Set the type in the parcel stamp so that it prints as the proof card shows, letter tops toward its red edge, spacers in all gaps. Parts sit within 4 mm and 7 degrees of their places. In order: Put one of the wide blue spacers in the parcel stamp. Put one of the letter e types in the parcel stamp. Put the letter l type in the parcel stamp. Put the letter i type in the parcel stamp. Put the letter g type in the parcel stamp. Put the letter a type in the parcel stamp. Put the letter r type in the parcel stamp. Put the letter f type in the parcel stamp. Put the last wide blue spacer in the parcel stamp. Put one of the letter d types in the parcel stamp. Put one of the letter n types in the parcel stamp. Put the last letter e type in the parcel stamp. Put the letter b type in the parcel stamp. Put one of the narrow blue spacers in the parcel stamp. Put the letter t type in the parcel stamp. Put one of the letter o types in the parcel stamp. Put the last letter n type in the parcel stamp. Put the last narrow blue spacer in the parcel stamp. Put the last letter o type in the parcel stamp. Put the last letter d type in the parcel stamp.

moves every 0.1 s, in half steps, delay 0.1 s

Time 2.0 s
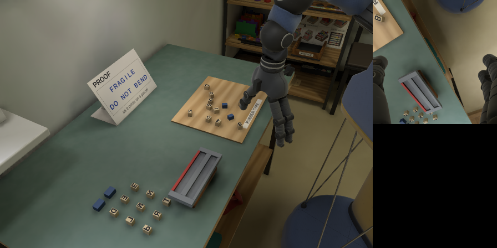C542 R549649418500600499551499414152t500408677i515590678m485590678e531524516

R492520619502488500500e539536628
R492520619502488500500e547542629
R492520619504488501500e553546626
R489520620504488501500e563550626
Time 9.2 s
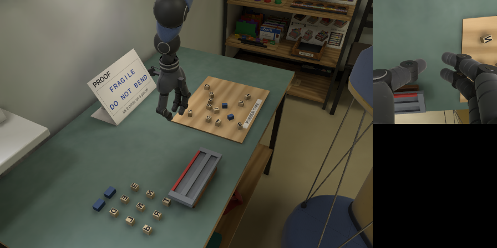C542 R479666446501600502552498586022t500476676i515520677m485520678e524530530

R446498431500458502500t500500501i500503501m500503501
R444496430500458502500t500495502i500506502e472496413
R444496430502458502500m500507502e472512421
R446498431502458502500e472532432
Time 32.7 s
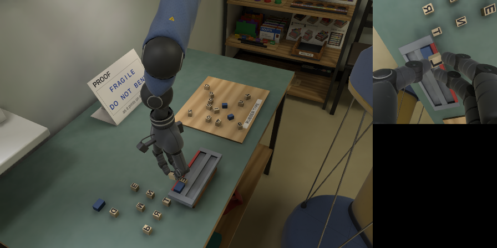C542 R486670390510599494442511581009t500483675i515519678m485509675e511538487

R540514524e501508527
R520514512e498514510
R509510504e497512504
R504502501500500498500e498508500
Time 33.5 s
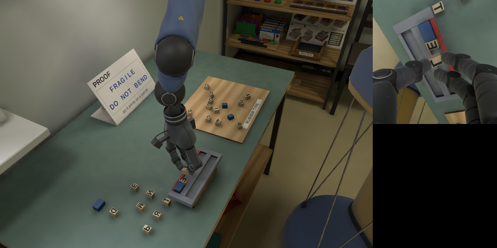C542 R493673395513599494443512581009t500483675i515519678m485509675e511539495

R501510494500506500500
R501514494
R501512496
R500510498
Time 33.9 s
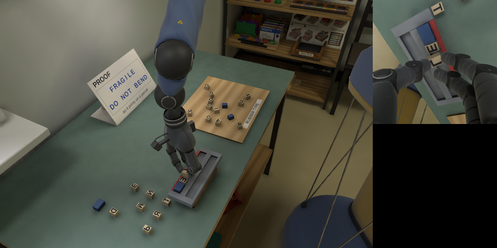C542 R493676394513599494445512583009t500482676i515519678m485509675e511541494

R500508500
R500508500
R500508500500500502500
R503506496502500509500
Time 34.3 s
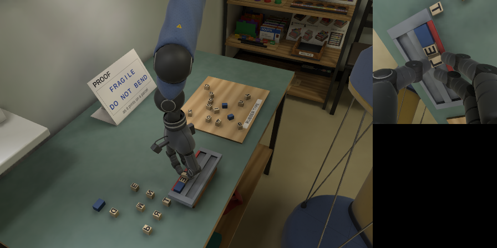C542 R493679394513599494445512583009t500482676i515519678m485509675e510543494

R505502493507500516500
R508500491511500518500
R506502491511500518500
R505500495506500511500
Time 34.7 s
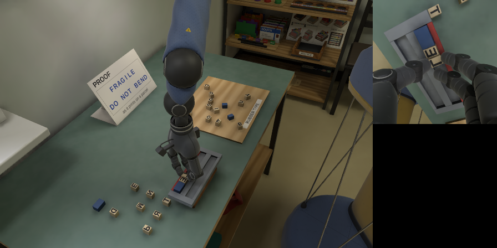C542 R493680394503600499444502583009t500482676i515519678m485509675e510541489

hold
R502498500
hold
hold
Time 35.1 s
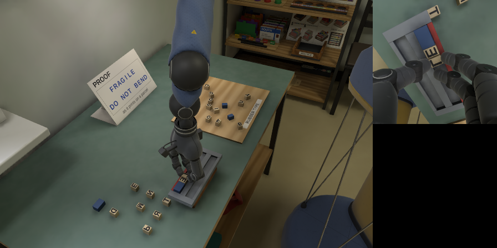C542 R493680393499600501444499583009t500482676i515519678m485509675e510540487

hold
hold
R503498496
hold
hold
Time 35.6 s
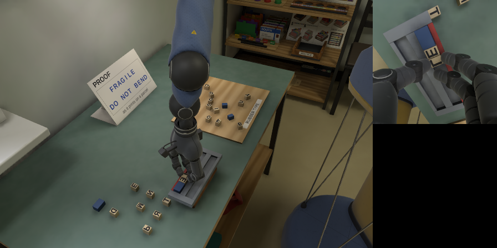C542 R493680393499600501444499583009t500482676i515519678m485509675e510540486

hold
Rt500504499i500493498
Rt500499500i500499500
Rt500498500i500501500m500502500
Rt500497500i500503500m500503500
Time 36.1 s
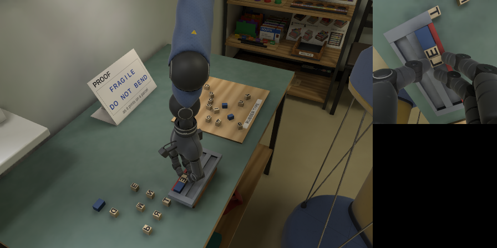C542 R493680393499600501444499583011t500481676i515520678m485509675e510540486

Ri500502500
hold
R500496500i500501500
R500490500
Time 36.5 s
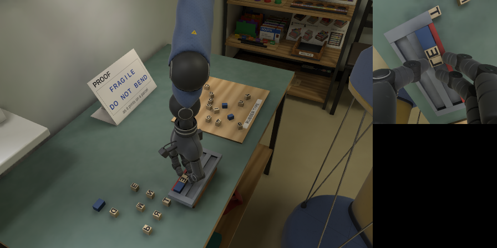C542 R493680393499600501444499583015t500479676i515522678m485511675e510540486

R502480498i500500499m500504501
R502466498t500499500i500499500m500507502
R505462507500508500500m500507502
R512470525500522500500m500506502
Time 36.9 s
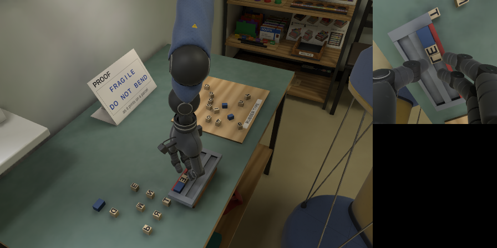C542 R493675393499600501445499583018t500479676i515521678m485516676e511538487

R517482548502538500500
R523490570502552500500t500499501e508504567
R530494589500566500500e513508592
R533496604500576500500e518514609
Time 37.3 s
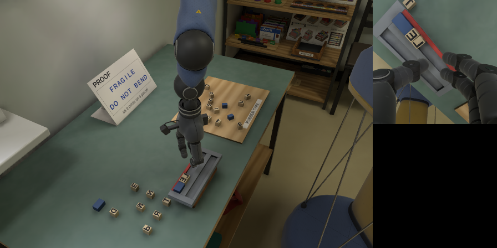C542 R497672405499600501473498596021t500478677i515521678m485520678e512536498

R536496611500582500500e523520614
R536498611502582500500e527520613
R536500609502582498500e532520608
R536500609502584498500e538520609
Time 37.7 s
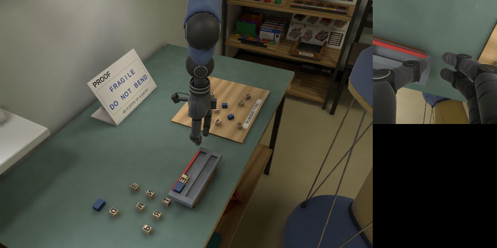C542 R505672432499600502540499592021t500477677i515521678m485520678e519540528

R536500611502584498500e544520608
R536502611502584498500e550522609
R536506611500582498500e558528611
R535510613500584498500e566530612
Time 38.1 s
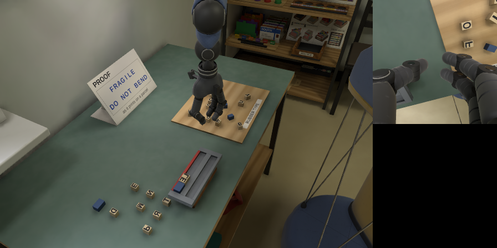C542 R512672453501600502582498558021t500477677i515521678m485520678e527543546

R534516608502580498500e568530605
R533524602502572498500e567532594
R529530585502560498500e560534581
R521534561500544498500e544532555
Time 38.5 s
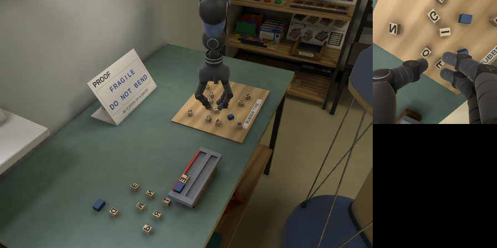C542 R519677476502600501600498505021t500477677i515521678m485520678e542549569

R513534539502528498500
R507524518502514500500
R504514503
hold
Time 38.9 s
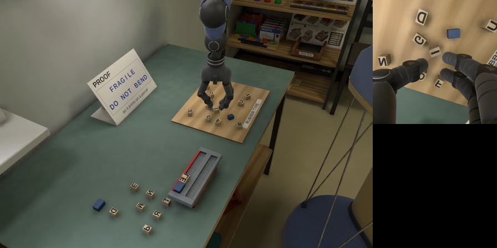C542 R521684483503600501599497487021t500477677i515521678m485520678e548555576

R502498498
hold
hold
R503510505500498500500t500499500i500502500m500503501
R504522509
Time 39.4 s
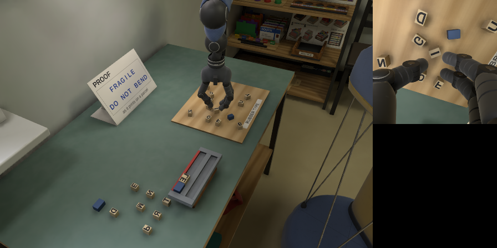C542 R521684483503600501599497487021t500477677i515521678m485520678e548555576

R505526507500498500500m500502500
R502522502
R502516500
R502510498
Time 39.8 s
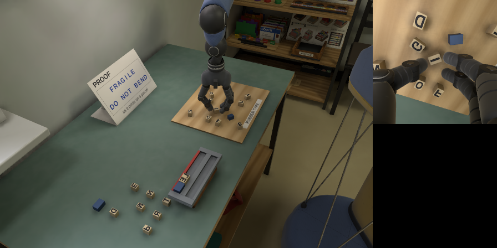C542 R521690485503600501599497489024t500476677i515523678m485523678e548558577

R502504498
hold
hold
hold
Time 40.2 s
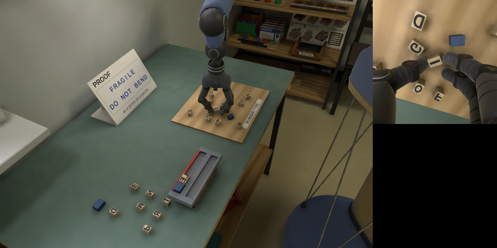C542 R521691485503600501599497489024t500476677i515523678m485523678e548559577

hold
Rt500505500i500496500m500496500
Rt500506500i500495500m500495500
Rt500506500i500495500
Rt500501500i500499500m500495500
Rt500504499i500497499m500499500
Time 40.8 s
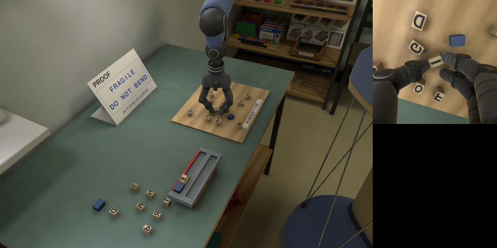C542 R521691485503600501599497489016t500481677i515520679m485519678e548559577

Rt500508496i500493497m500497498
Rt500512495i500490496m500494497
hold
R502496498i500488496m500496499
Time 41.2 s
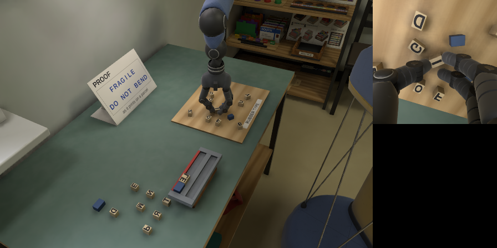C542 R521691485503600501599497489010t500484676i515521678m485513676e548559577

R502490498
R502482498i500487496
R502470498m500499500
R503462496500498500500e509482506
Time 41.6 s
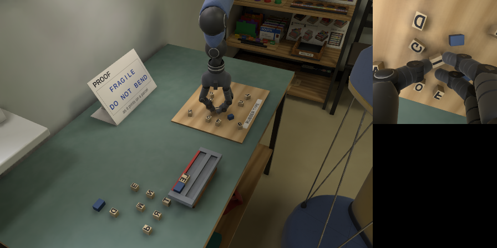C542 R521690485503600501599497489009t500484676i515521678m485511675e548558577

R502456492500486500500e504476499
R497450483500470502500e501474496
R491450460499454504500e485472481
R484450436499440504500e466468457
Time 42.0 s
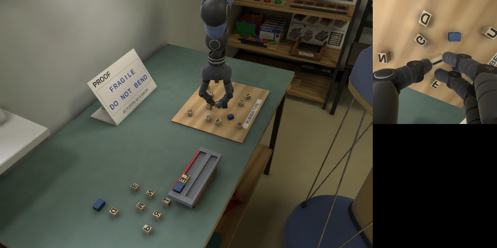C542 R521681483502600501600498499009t500484676i515521678m485510675e549553577

R476458412497428504500e452470440
R471466397495420503500e446470429
R470476390495418503500
R470482390495418503500
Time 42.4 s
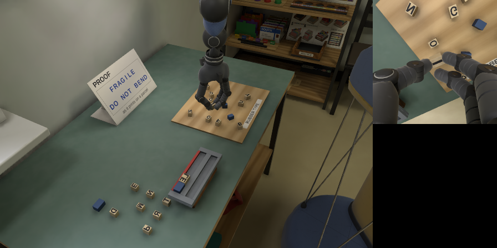C542 R516673466500600499587501549009t500484676i515521678m485510675e539546564

R471490386493416503500
R468494388492416500500e452494420
R468494388492416500500i500486495e455488414
R467496388492416500500
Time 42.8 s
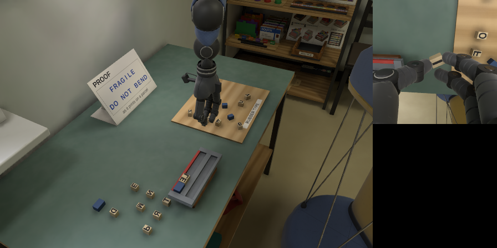C542 R508671440502600494536505593009t500484676i515521678m485510675e524541540

R467498388492416498500
R468498390494416497500
R469498394494424497500e466490392
R472498399494434497500
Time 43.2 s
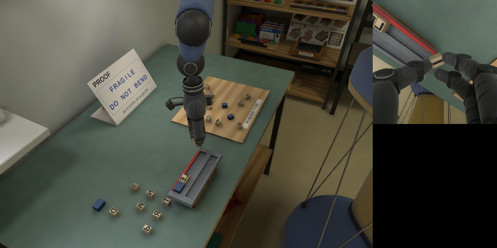C542 R501671419508599493482509598009t500484676i515521678m485510675e517540522

R477500416496448499500
R484504436498462500500
R489508459498480500500
R496510479
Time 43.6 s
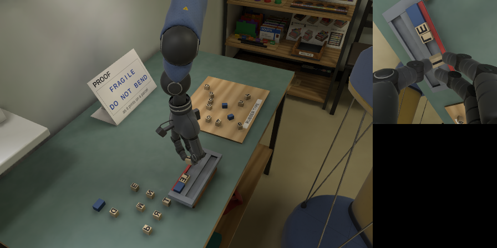C542 R496671401513599494446512583009t500484676i515521678m485510675e512539502

R499508494
R501500496500500502500
hold
hold
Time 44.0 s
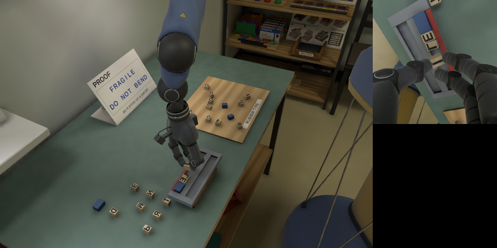C542 R495673398513599494443512581009t500484676i515521678m485510675e512540499

R505508493501502504500
R508516489503502507500
R506516491501502504500
R501512496
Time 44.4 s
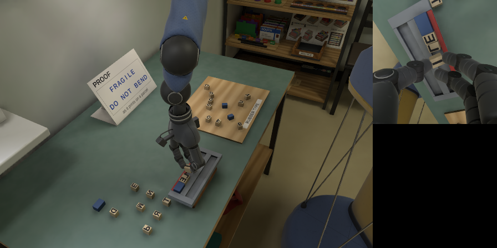C542 R496676397510599495443510582009t500484676i515521678m485510675e511541496

R500512500
R500510502
R500508502
R500506500502500502500
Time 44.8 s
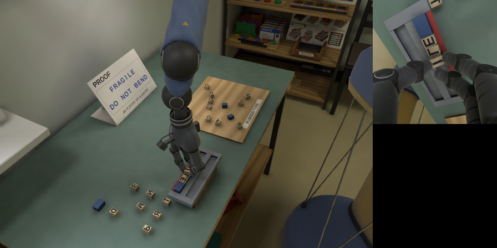C542 R495678397510599495444510582009t500484676i515521678m485510675e511543497

R503502496505500507500
R505500495506500511500
R505502493508500514500t500508498i500485495
R507500493508500514500
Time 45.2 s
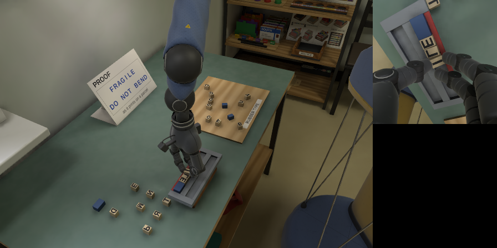C542 R495679397506600497444505582008t500484676i515520678m485510675e510542494

R505500495504500509500
hold
R502498500502500502500
hold
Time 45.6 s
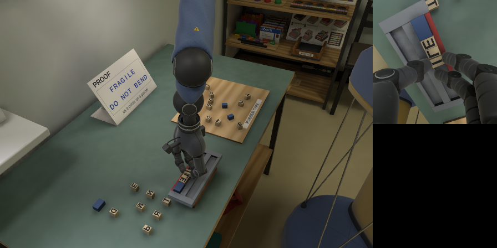C542 R495680396499600500444499583009t500484677i515520678m485510675e510541491

R502500498
R502500498500500500500t500506497i500489496
Rt500502499i500496499
Rt500499500i500501500m500501500
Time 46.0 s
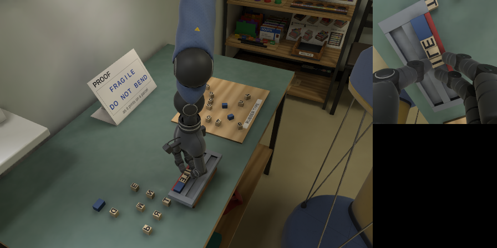C542 R495680396499600501444498583009t500484676i515520678m485510675e510541490

Rt500498500i500502500m500502500
Rt500496500i500503499m500504500
Rm500504500
Rt500496501i500502500
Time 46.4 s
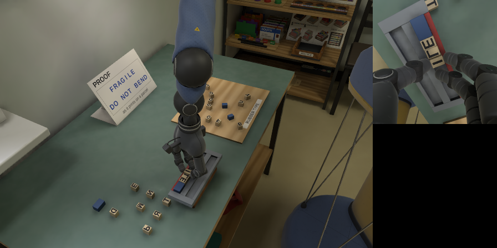C542 R495680396499600501444498583013t500482676i515523678m485512675e510541490

Ri500500501
Rt500496501i500498500
R502492498t500496501i500497500
R502486498i500497500
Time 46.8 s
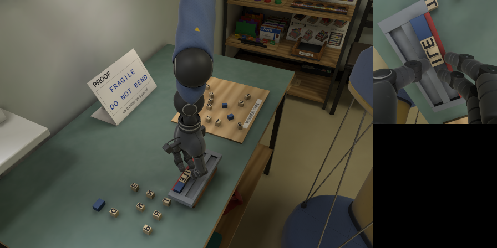C542 R495680397499600501444499582017t500480676i515524678m485514675e510540490

R502472498t500498500m500502501
R502464500500502500500m500504502
R504466509500516500500m500505502e505484515
R508476524500534500500t500501500m500504502e505492527
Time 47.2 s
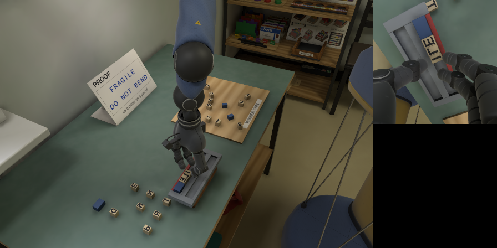C542 R496674397498600501445499584020t500477677i515521678m485517677e512537492

R508486544500552500500m500503501
R511492561500566500500
R514496574500582500500
R516496578500590498500e511524580
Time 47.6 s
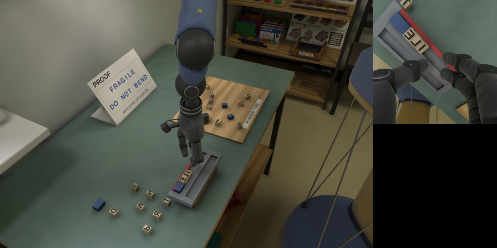C542 R497672406498600501477499597021t500478677i515521678m485520678e513537502

R514498584500592498500e517518583
R516498585502594498500
R517498583502594498500
R515498582502594500500
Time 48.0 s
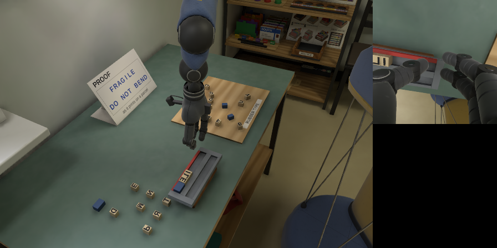C542 R500672424500600502543498590021t500478677i515521678m485521678e516541520

R514498584502594500500e530522587
R516498585500596498500e536518588
R516500585500596498500e540522591
R516500587500594498500e543526586
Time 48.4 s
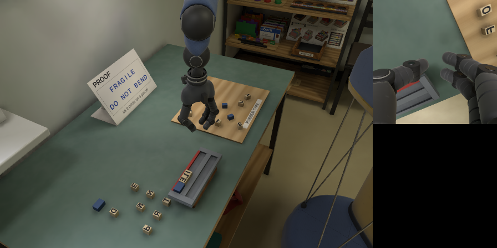C542 R503672444502600501595498532021t500478677i515521678m485521678e525547544

R516502585500594498500e547522584
R515502582500594498500
R515504582500594498500
R514506584500592498500e558526580
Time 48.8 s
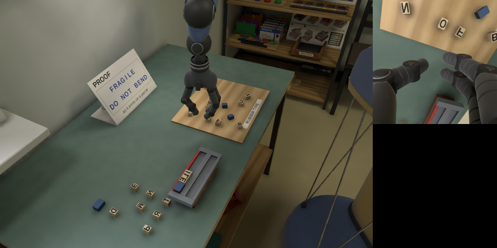C542 R506673463503600499593497463021t500478677i515521678m485521678e537552563

R516510585502584498500e559522576
R517512583502576500500e560524570
R516518576500560500500e561526567
R513524570500544500500
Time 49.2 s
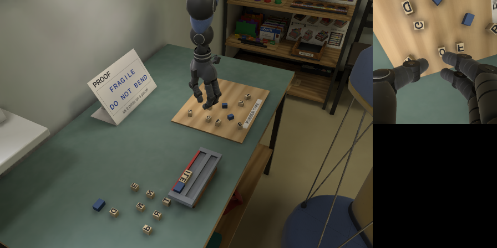C542 R509675481502600498556497417021t500478677i515521678m485521678e549556578

R510530553500524500500
R508530534
R505524517
R503514507
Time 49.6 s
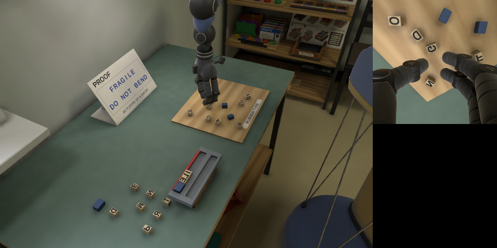C542 R511682491502600497543497410021t500478677i515521678m485521678e555561584

R502504500
hold
hold
R502498498
R502500498t500498500i500502500m500502500
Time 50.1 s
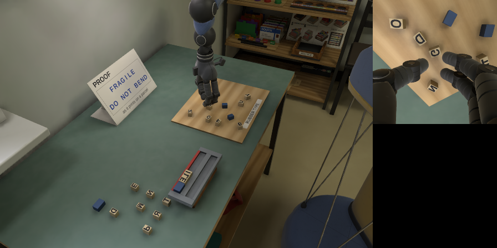C542 R511684492502600498543497410021t500478677i515521678m485521678e556561584

R508510500
R512522502500498500500
R510526502
R504522499
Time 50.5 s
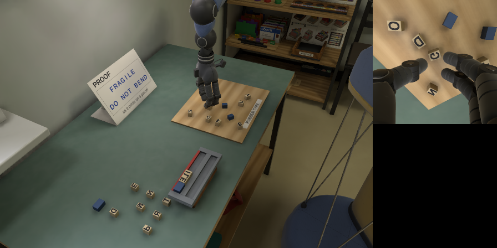C542 R513687492503600498544497410024t500476677i515523678m485522678e556564584

R502516498
R502510498e497502495
hold
R502498498
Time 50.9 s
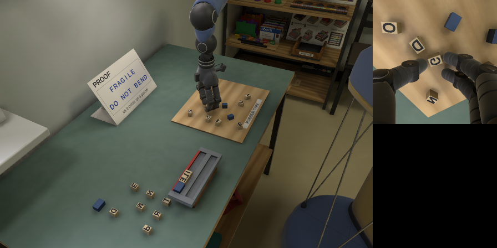C542 R513691492503600498544497410024t500476677i515523678m485522678e555564584

hold
hold
Rt500504500i500495500m500496500
Rt500505500i500494500m500495500
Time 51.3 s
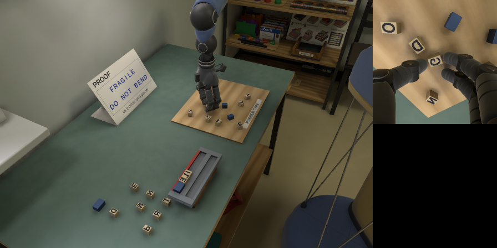C542 R513691492502600497544497410024t500476677i515523678m485522678e555564584

Rt500505500i500494500
Rt500505500i500495500m500495500
Rt500504498i500496498m500498499
Rt500508497i500493497m500496498
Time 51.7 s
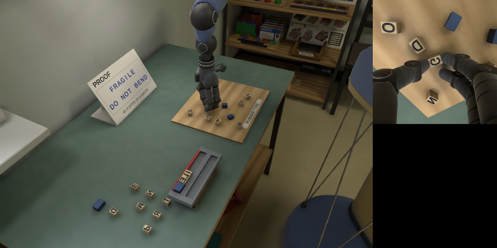C542 R513691492502600497544497410015t500480677i515519679m485517678e555564584

R502496498t500511495i500490495m500494497
R502490498t500510496
R502482498t500510496i500488496m500496499
R502472498t500509497i500487496
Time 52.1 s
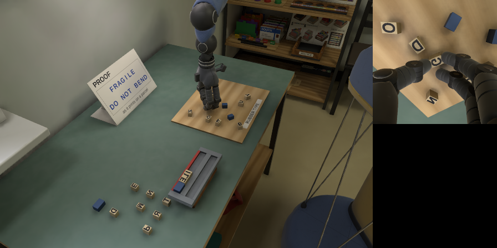C542 R513690492502600497544497410010t500483676i515520678m485511675e555564584

R501462496502498500500
R501460494502484500500
R500460488502466500500
R497458473502448502500e485476485
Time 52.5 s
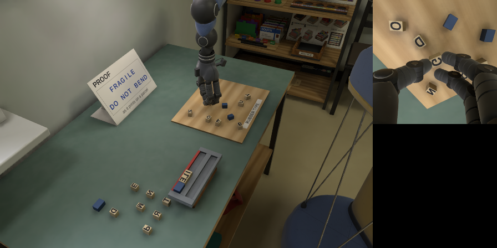C542 R513683492502600498551497414009t500484676i515520679m485510675e555560584

R494454456501432504500e471470468
R493460440503420505500e459470458
R492468427503410505500e453476450
R489472419501406504500i500485495m500499500e451476446
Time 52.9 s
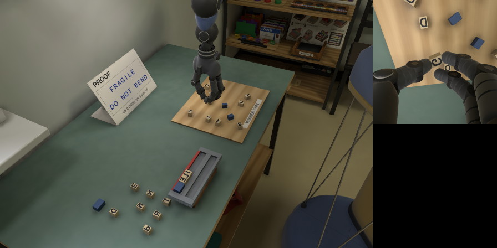C542 R511675484500600500583500444009t500484676i515520679m485510675e550555578

R489480417499406504500e454482444
R489484417497404506500e459486447
R489488417497404506500e461488448
R488492416495406503500e463488448
